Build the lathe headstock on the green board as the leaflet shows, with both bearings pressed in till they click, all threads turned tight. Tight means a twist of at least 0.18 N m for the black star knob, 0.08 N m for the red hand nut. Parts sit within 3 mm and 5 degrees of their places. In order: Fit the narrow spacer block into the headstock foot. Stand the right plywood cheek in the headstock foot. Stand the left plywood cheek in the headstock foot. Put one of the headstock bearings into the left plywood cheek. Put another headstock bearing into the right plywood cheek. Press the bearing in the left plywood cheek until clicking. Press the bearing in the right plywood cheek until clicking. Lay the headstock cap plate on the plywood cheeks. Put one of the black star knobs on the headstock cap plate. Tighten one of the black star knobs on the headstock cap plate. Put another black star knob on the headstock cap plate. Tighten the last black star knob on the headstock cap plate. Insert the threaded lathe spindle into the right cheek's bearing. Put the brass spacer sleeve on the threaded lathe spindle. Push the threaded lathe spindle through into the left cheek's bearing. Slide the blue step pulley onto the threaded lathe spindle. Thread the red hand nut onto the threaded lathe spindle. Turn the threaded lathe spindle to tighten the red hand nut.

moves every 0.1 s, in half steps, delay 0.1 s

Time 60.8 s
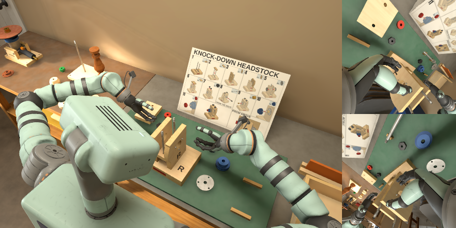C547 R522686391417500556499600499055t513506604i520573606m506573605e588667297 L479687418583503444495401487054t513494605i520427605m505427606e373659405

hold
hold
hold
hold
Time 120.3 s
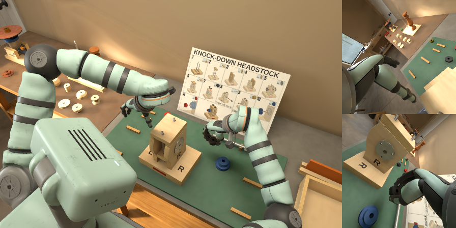C547 R537695392500600500426500568026t513519605i520557605m505558605e571676311 L472666394500600499583500445080t513511603i520411604m505410605e422599383

hold
hold
hold
hold
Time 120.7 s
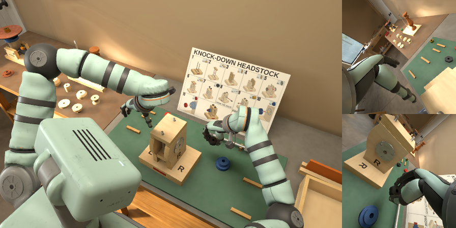C547 R535695392500600500426500568026t513519605i520557605m505558605e571676312 L470666394501600499583499445080t513511603i520411604m505410605e421599383

hold
R500496496500498500500 L497500501t500497501m500501500
R498484490500486500500 L482512513499508493500t500489501i500506501m500506500
R501474485500472500500 L469528531497516487500t500484501i500511501m500512500
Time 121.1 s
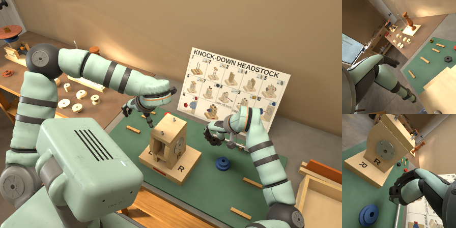C547 R537695392500600500426500567026t513519605i520557605m505558605e571676312 L472666394500600499583500445080t513511603i520411604m505411605e421599383

R505466478500458500500 L454546546496524480500t500486500i500513500m500512500
R508464471500448500500 L444562553496532473500t500489500i500511500m500512500
R510468467500444500500t502516497i498493499 L444570537495540466500t500494500i500511500m500512500
R510474467498442499500t503518495i498492498m500492497 L453572514492546462500t500494500i500505500m500511500
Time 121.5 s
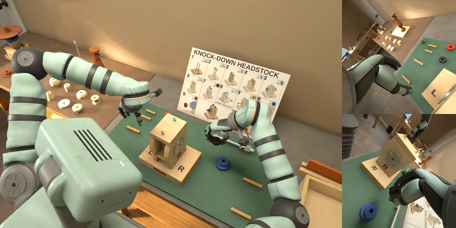C547 R538689387500600500409500542026t513519605i520557605m505558605e573669312 L463677404514599495571487431057t513494604i520425605m505424605e403607391

R511478465498440499500t503520495i498491498m500491497 L474570485492546462500t500495500i500504500m500505500
R511486465500442500500t502520494i499490497 L500564464494544463500t500499500i500500499m501500500
R514494464500442500500 L537556463495540466500t500494500i500504500m500502500
R515498465500442500500 L566550471494534472500t500499500i500502500m500502500
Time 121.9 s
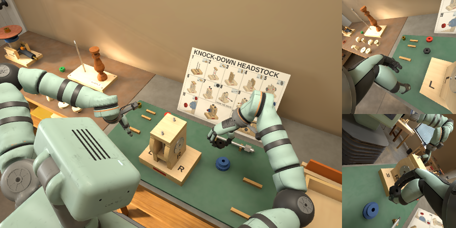C547 R540685381500600500400500504026t514519605i519557605m505558605e573660314 L458691403535592483541469414044t513489604i520431605m505433605e381621393

R514502467498442499500 L583544495495526479500t500495499i500503500m500503499
R513504466498442499500 L586540516496516485500t501488498i500507499m500507498
R511506465500442500500 L568536516498510490500t500501500i500501500m500500501
R511508465500442500500 L546532507501504494500m500499501
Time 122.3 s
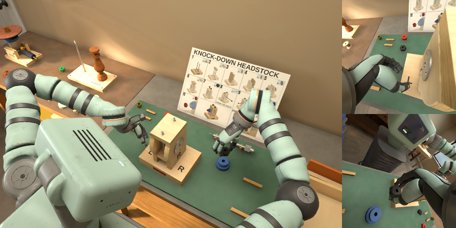C547 R544686373500600500410500456026t514520604i519557605m505558605e573651315 L475703400546583469512460409035t513483604i520435605m506436604e389630399

R509508464500442500500 L529528496m500497501
R508506466500440500500 L518526491501500498500
R503502477500440500500 L508520493e524510505
R493496487500440500500 L504516496
